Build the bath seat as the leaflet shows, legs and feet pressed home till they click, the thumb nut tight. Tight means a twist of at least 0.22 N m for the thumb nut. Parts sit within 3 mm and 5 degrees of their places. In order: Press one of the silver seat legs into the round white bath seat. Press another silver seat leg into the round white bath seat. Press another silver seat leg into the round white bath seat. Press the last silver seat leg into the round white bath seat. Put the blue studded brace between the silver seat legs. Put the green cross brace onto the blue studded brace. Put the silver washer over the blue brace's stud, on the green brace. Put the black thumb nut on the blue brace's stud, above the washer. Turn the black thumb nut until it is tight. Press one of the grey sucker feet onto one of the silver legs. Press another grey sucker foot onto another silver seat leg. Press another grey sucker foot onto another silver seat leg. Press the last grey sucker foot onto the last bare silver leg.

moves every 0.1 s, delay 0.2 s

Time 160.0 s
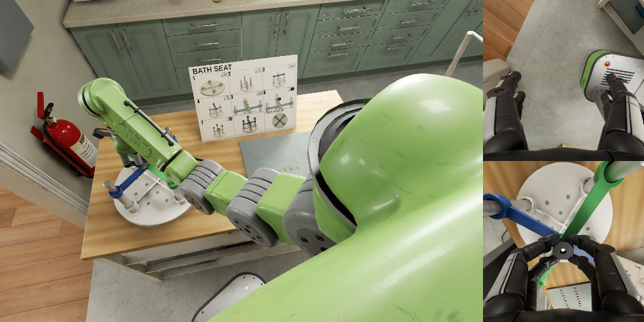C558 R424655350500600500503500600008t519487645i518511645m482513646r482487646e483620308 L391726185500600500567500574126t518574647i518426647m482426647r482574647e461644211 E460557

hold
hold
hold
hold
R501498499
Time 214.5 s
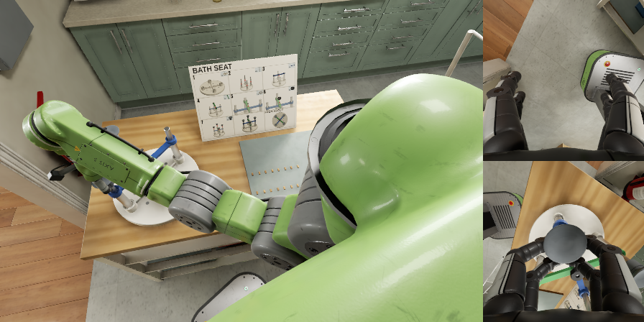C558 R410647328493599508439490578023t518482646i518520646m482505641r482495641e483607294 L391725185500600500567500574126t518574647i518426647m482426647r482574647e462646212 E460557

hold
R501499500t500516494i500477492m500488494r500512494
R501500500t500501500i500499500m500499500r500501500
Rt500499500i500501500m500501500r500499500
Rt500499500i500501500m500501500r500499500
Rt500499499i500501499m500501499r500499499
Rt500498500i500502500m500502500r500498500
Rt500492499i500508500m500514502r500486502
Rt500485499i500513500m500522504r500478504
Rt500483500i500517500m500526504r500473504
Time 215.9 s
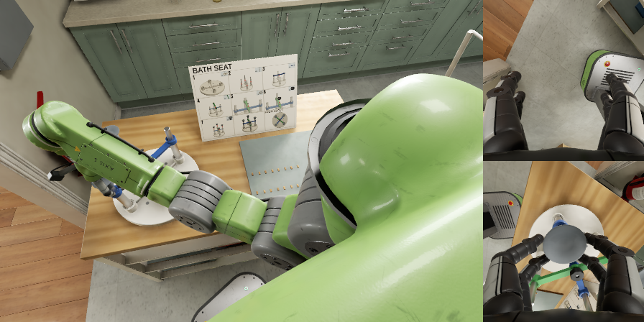C558 R410647328493599508439489578063t518461646i518539646m482534646r482466646e483607294 L391725185500600500567500574126t518574647i518426647m482426647r482574647e462646212 E460557

Rr500498500
hold
Rm500501500
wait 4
R503500500
hold
hold
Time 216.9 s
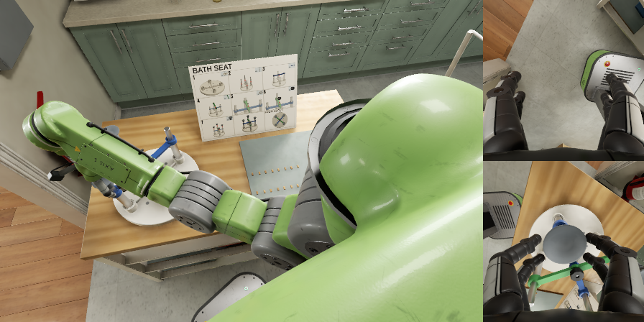C558 R410647328493599508439489578067t518459646i518541646m482541646r482459646e483607294 L391725185500600500567500574126t518574647i518426647m482426647r482574647e462646212 E460557

R502499500
hold
R502498500
R501494500
R501488500
R502477500
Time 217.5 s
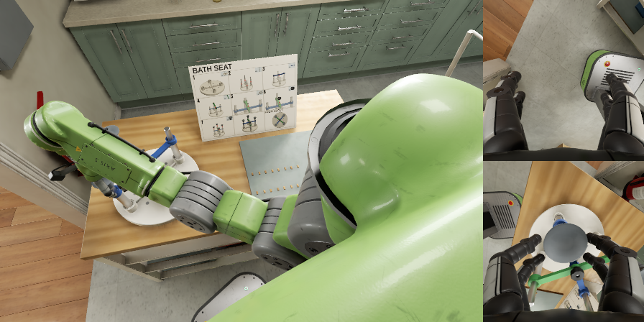C558 R410647328493599508439489578067t518459646i518541646m482541646r482459646e483607294 L391725185500600500567500574126t518574647i518426647m482426647r482574647e462646212 E460557

R504468501
R512466505
R523472511
R538485518500500499500
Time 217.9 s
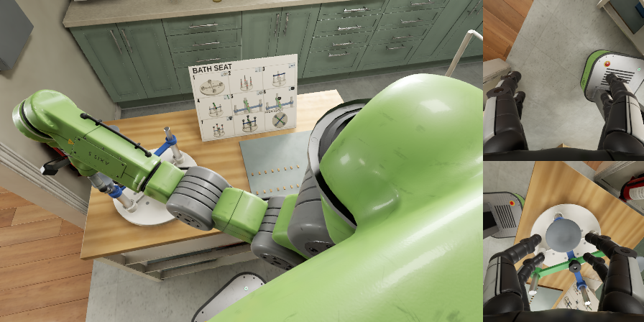C558 R411639328493599508439489578067t518459646i518541646m482541646r482459646e482603295 L391725185500600500567500574126t518574647i518426647m482426647r482574647e462646212 E460557

R549496523500501498500
R556503527e535501502 Le500500499
R559506529500501498500
R560507528
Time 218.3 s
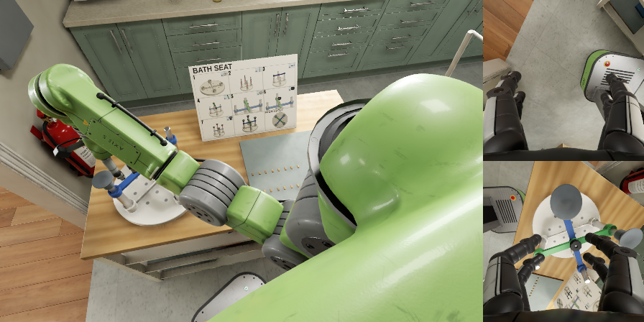C558 R427632336493599509439489578067t518459646i518541646m482541646r482459646e495600296 L391725185500600500567500574126t518574647i518426647m482426647r482574647e462646212 E460557

R559508528500501498500
R559508529e527511502 Le499500500
R559508529500501498500e524511502
R560508529500501497500e522510502
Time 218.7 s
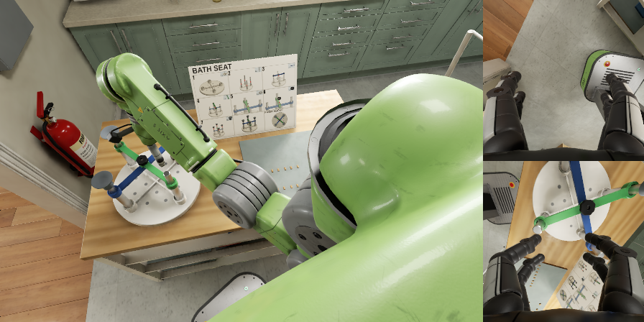C558 R447634347494599509439489579067t518459646i518541646m482541646r482459646e505602296 L391725185500600500567500574126t518574647i518426647m482426647r482574647e461646212 E460557

R560508528e520507503 Le501501500
R560508527500501498500
R560508526
R561511522
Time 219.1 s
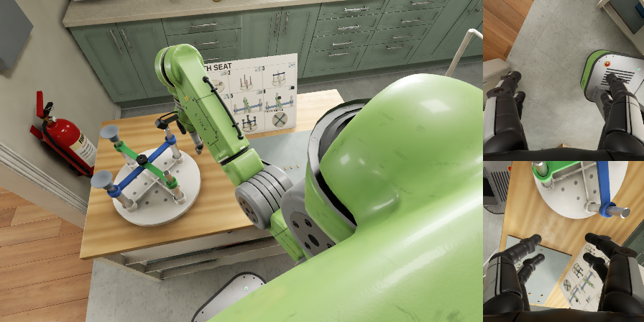C558 R471636359496600508440491579067t518459646i518541646m482541646r482459646e515606297 L391724185500600500567500574126t518574647i518426647m482426647r482574647e462646212 E460557

R561513517
R562515510
R563517505501499499500
R564519503501499500500
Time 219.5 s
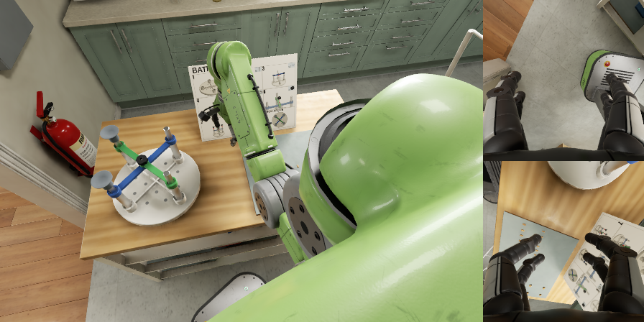C558 R499641369496600508440491580067t518459646i518541646m482541646r482459646e525610296 L391724185500600500567500574126t518574647i518426647m482426647r482574647e461646212 E460557

R564519502
R563518500501500500500
R562517498501499500500
R562516495
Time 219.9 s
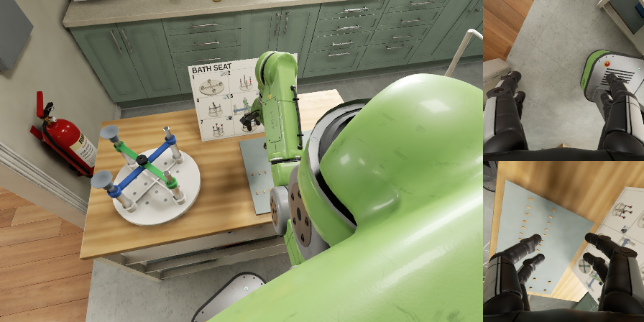C558 R521648370495599509440490579067t518459646i518541646m482541646r482459646e530614293 L391724185500600500567500574126t518574647i518426647m482426647r482574647e461646212 E460557

R563516492
R563515489
R563514488499500500500
R562514489e515498504
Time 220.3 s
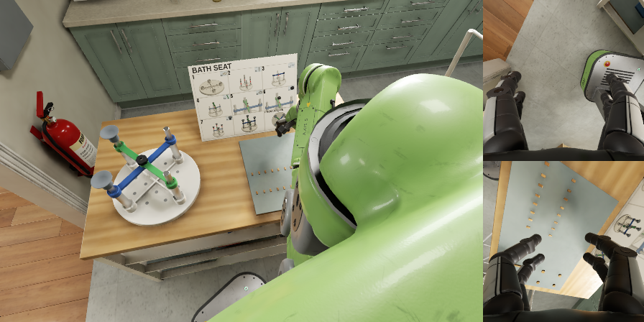C558 R547655369494599510439489578067t518459646i518541646m482541646r482459646e535617291 L391724185500600500567500574126t518574647i518426647m482426647r482574647e461646212 E460557

R562514489e517498506
R563514489e519500508
R563515489e523503510 Le500501500
R562514489500500499500
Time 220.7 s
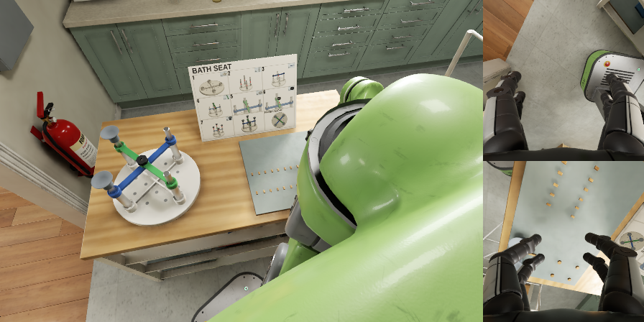C558 R573661364493599509439489578067t518459646i518541646m482541646r482459646e542617293 L391725185500600500567500574126t518574647i518426647m482426647r482574647e461646212 E460557

R562513489
R561514489
R558515490500500499500
R549515491
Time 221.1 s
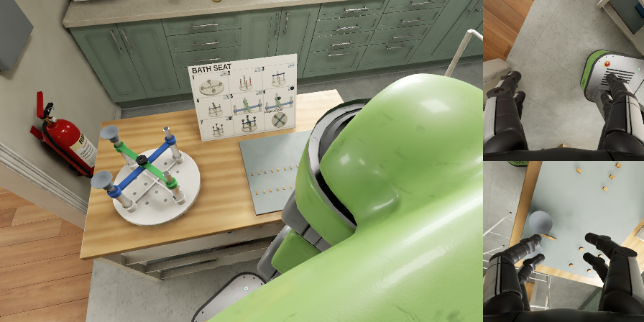C558 R602668359493599509439489578067t518459646i518541646m482541646r482459646e556616299 L391725185500600500567500574126t518574647i518426647m482426647r482574647e461646212 E460557

R537514493
R521512496500500499500
R509509498
R502504499
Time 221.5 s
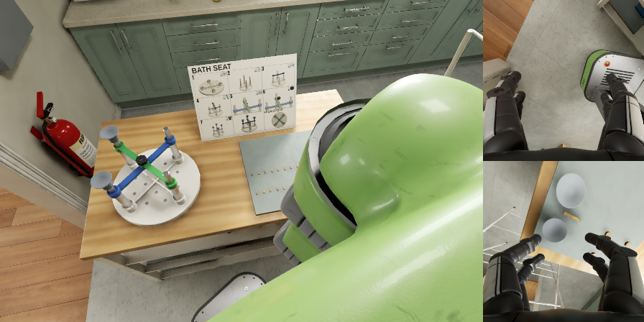C558 R619674356492599508439489578067t518459646i518541646m482541646r482459646e564615301 L390725185500600500567500574126t518574647i518426647m482426647r482574647e461646212 E460557

hold
hold
hold
hold
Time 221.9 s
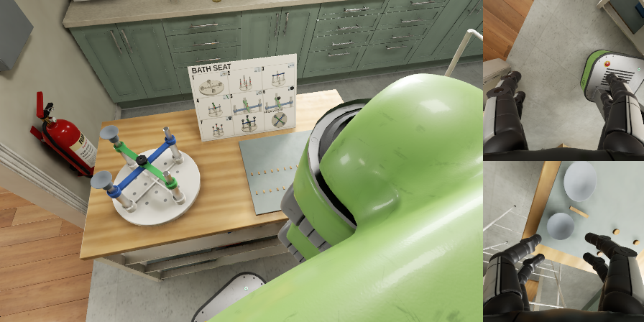C558 R621676356493599508438489578067t518459646i518541646m482541646r482459646e566616302 L391725185500600500567500574126t518574647i518426647m482426647r482574647e461646212 E460557

hold
R499499499
R498499499
hold
hold
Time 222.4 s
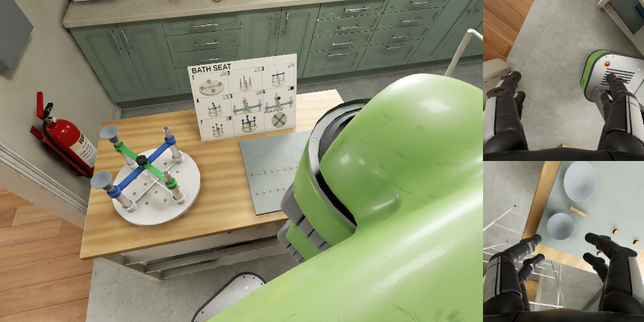C558 R621676356493599508438489578067t518459646i518541646m482541646r482459646e566616302 L391725185500600500567500574126t518574647i518426647m482426647r482574647e461646212 E460557

hold
R499503499
R499507498
R498513497
R499518497
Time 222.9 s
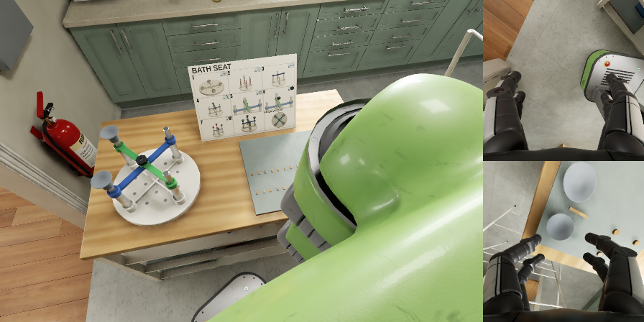C558 R621677356493599508438489578067t518459646i518541646m482541646r482459646e566616302 L391725185500600500567500574126t518574647i518426647m482426647r482574647e461646212 E460557

R499523498
R499524499
R499522499
R499518499
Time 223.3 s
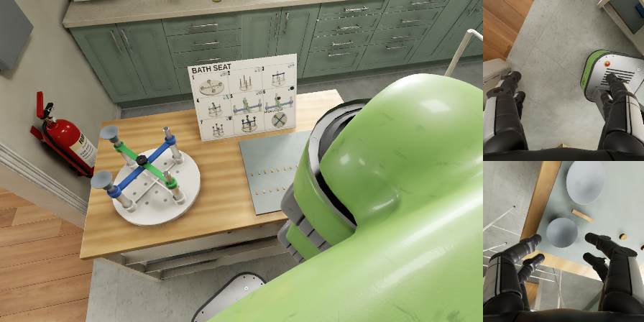C558 R621684355493599508438489578067t518459646i518541646m482541646r482459646e565619301 L391725185500600500567500574126t518574647i518426647m482426647r482574647e461646212 E460557

R500512499
R500508499
hold
hold
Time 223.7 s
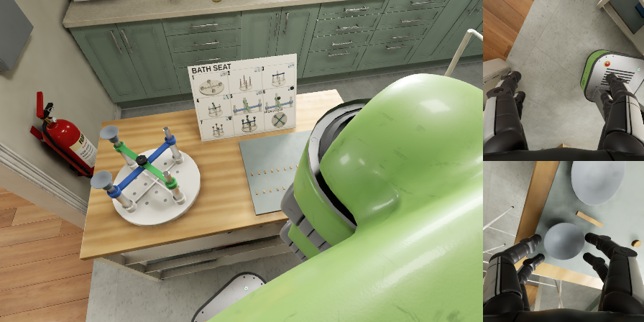C558 R621692355493599508438489578067t518459646i518541646m482541646r482459646e566622301 L391725185500600500567500574126t518574647i518426647m482426647r482574647e461646212 E460557

R499499499
Rt500503500i500497500m500497500r500503500
Rt500508500i500492500m500492500r500508500
Rt500512500i500488500m500488500r500512500
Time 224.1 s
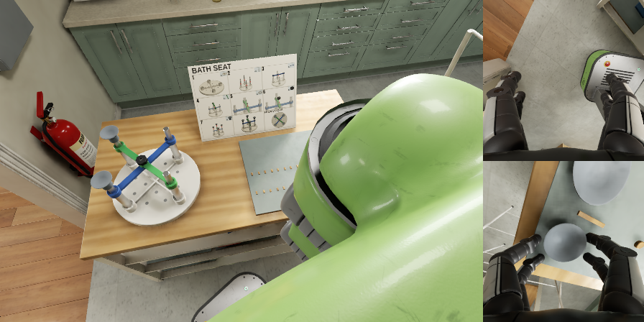C558 R621693355493599508438489578067t518459646i518541646m482541646r482459646e565622301 L391725185500600500567500574126t518574647i518426647m482426647r482574647e461646212 E460557

Rt500512500i500488500m500488500r500512500
Rt500512500i500488500m500488500r500512500
Rt500512500i500488500m500488500r500512500
Rt500512500i500488500m500488500r500512500
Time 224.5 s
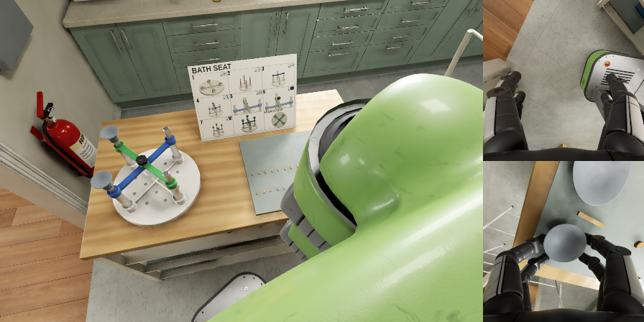C558 R620693355493599508438489578042t518472646i518529646m482529647r482471646e565622301 L391725185500600500567500574126t518574647i518426647m482426647r482574647e461646212 E460557

Rt500507500
Rt500509496i500485494m500487495r500513495
Rt500519490i500469485m500475487r500525487
Rt500527485i500460477m500468480r500532480
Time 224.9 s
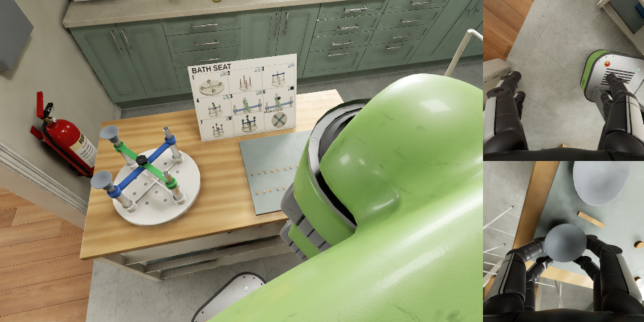C558 R621693355493599508438489578027t518480647i518523648m482518647r482482647e565622301 L391725185500600500567500574126t518574647i518426647m482426647r482574647e461646212 E460557

Ri500462479m500478486r500522486
Rt500529486i500460478m500477487r500523487
hold
Ri500459478
hold
R500494499
R500487499
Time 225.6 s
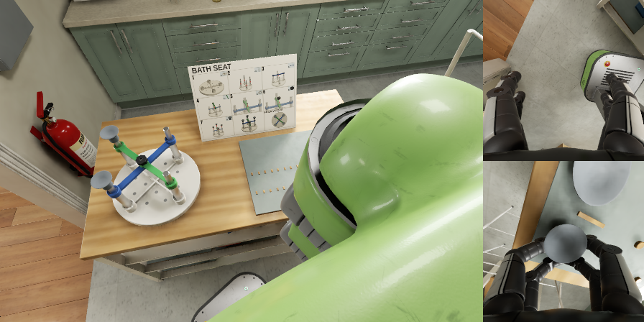C558 R620693355493599508438489578023t518482645i518520646m482505641r482495641e565622301 L391725185500600500567500574126t518574647i518426647m482426647r482574647e461646212 E460557

R499476499
R497467500
R488462501
R478463503e486490496 Le499500500
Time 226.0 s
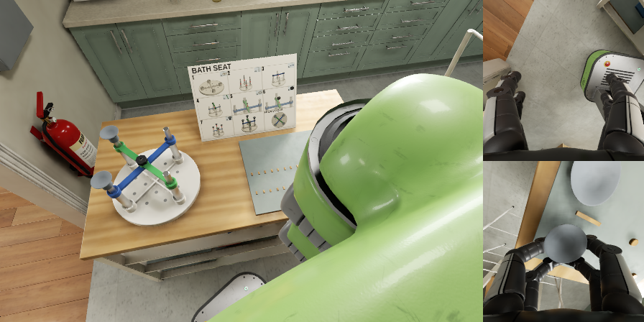C558 R620686355494599509438489578023t518482645i518521646m482505641r482495641e564620301 L391725185500600500567500574126t518574647i518426647m482426647r482574647e461646212 E460557

R463470505e478495493
R451478507e472498491 Le500499500
R442484509499500500500
R439485510
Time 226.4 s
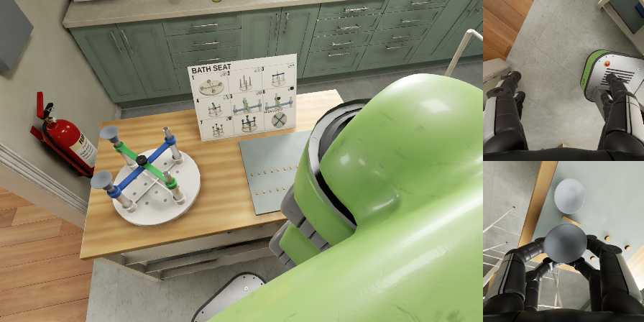C558 R609673356494599509439489578023t518482645i518521646m482505641r482495641e556619298 L391725185500600500567500574126t518574647i518426647m482426647r482574647e461646212 E460557

R438486510
R438486509499500501500
R438486509
R438486509
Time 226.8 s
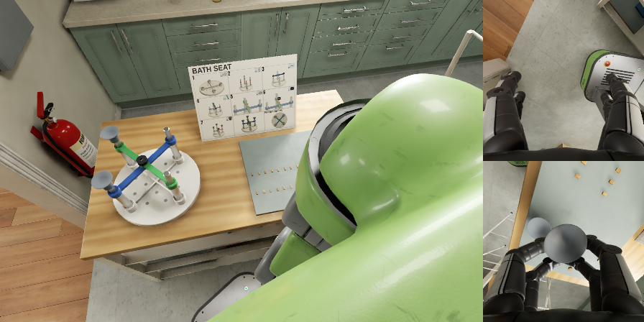C558 R585667360495600508439491578023t518482645i518521646m482505641r482495641e544619293 L391725185500600500567500574126t518574647i518426647m482426647r482574647e461646212 E460557

R438485510
R439484510
R439483510
R439483510
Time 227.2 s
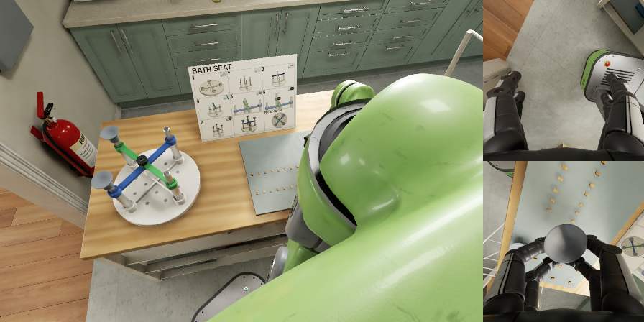C558 R560661364495600508439491579023t518482645i518521646m482505641r482495641e537619290 L391725185500600500567500574126t518574647i518426647m482426647r482574647e461646212 E460557

R440482510500499502500e490491506 Le500501500
R440482510
R439483508
R439483508500499501500
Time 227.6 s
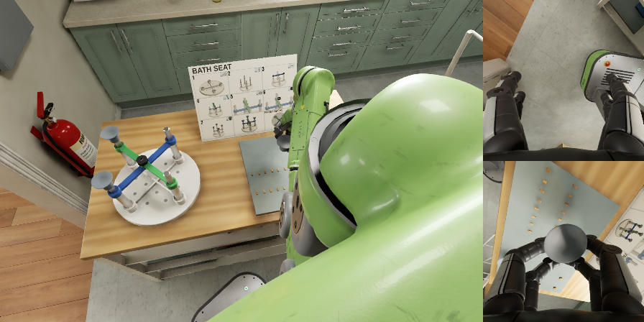C558 R538655368495600508439491578023t518482645i518521646m482505641r482495641e533617291 L391725185500600500567500574126t518574647i518426647m482426647r482574647e461646212 E460557

R438485506
R438487505
R438488504
R437487504e478489516 Le501500500
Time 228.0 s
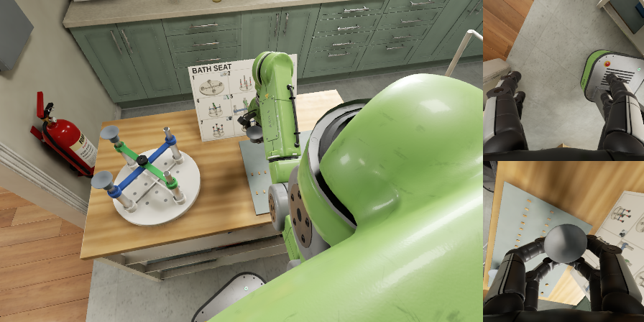C558 R513648372495600507438491578023t518482645i518521646m482505641r482495641e528614296 L391725185500600500567500574126t518574647i518426647m482426647r482574647e461646212 E460557

R437488504e476487516
R437487504501500501500e473489518
R438488503e470490518
R438487503
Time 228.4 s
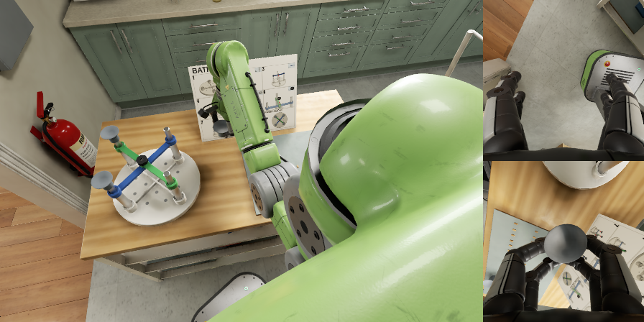C558 R484643374495600507438491578023t518482645i518521646m482505641r482495641e516609306 L391725185500600500567500574126t518574647i518426647m482426647r482574647e461646212 E460557

R439488503
R441489503501500502500
R450494503
R461499502
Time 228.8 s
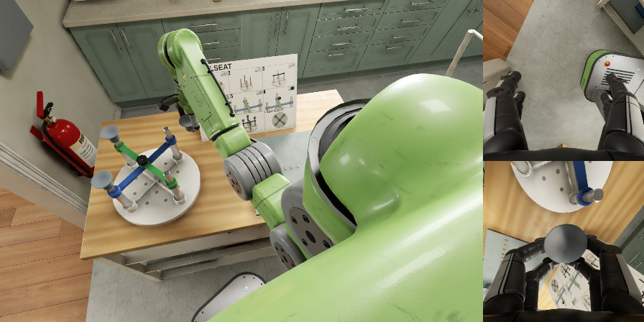C558 R462639375495600507438491578023t518482645i518521646m482505641r482495641e506605312 L391725185500600500567500574126t518574647i518426647m482426647r482574647e462646212 E460557

R477503500501500501500
R489504499
hold
R500500500
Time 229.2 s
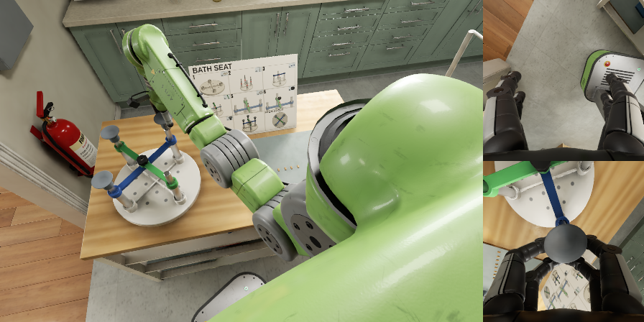C558 R445638376494600508438490578023t518482645i518521646m482505641r482495641e496602316 L391725185500600500567500574126t518574647i518426647m482426647r482574647e462646212 E460557

hold
hold
hold
hold
